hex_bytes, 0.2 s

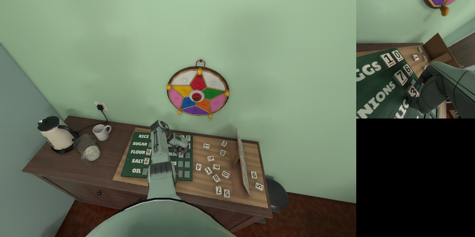R 19 920 514, 4 97 -26, 100 -2 10, 13, tips 20 34 148, 20 79 149, 8 54 76, -13 52 68. Base. Head -16 49. Camera 968, 0 75 66, 100 0 0

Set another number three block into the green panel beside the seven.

800800800800800800FFF7F57B38147F083F80E800800800800800800800800800800800
